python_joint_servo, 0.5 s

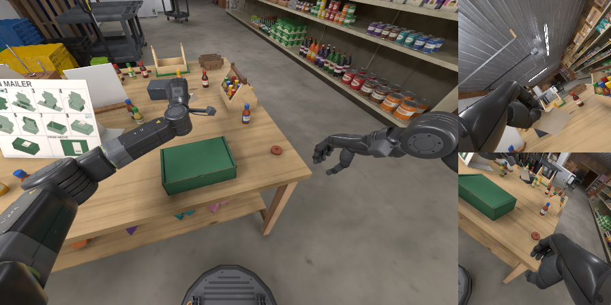R joints 69 83 -65 123 87 -55 18, 398 -282 981, -7 16 -98, 90 43 0, 30, tips 15 24 124, 21 69 125, 4 69 125, -12 70 122, -27 72 109. L joints 67 30 -70 84 -22 -61 86, 718 175 1040, 80 16 -58, -57 -11 -82, 0, tips 15 -41 124, 22 -51 126, 4 -52 125, -13 -49 121, -28 -49 110. Torso joints 292. Base. Head 0 46. Camera 92 -2 1381, 67 0 -75, 0 -100 0
right.servo_j([1.199, 1.452, -1.132, 2.155, 1.526, -0.953, 0.316])
right.gripper.move(0.030)
right.move_thumb(0.015, 0.024, 0.124)
right.move_index(0.021, 0.069, 0.125)
right.move_middle(0.004, 0.069, 0.125)
right.move_ring(-0.012, 0.070, 0.122)
right.move_little(-0.027, 0.072, 0.109)
left.servo_j([1.167, 0.518, -1.215, 1.475, -0.388, -1.062, 1.499])
left.gripper.move(0.000)
left.move_thumb(0.015, -0.041, 0.124)
left.move_index(0.022, -0.051, 0.126)
left.move_middle(0.004, -0.052, 0.125)
left.move_ring(-0.013, -0.049, 0.121)
left.move_little(-0.028, -0.049, 0.110)
torso.move(0.292)
base.move(0.000, 0.000, 0.000)
head.move(0.000, 0.801)

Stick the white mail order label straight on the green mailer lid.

right.servo_j([1.198, 1.452, -1.133, 2.156, 1.525, -0.952, 0.317])
right.move_little(-0.027, 0.073, 0.109)
left.servo_j([1.200, 0.409, -1.241, 1.358, -0.400, -0.966, 1.522])
left.move_thumb(0.018, -0.047, 0.122)
left.move_index(0.020, -0.045, 0.123)
left.move_middle(0.005, -0.050, 0.123)
left.move_ring(-0.012, -0.050, 0.121)
left.move_little(-0.028, -0.050, 0.110)
base.move(-0.005, -0.009, 0.081)
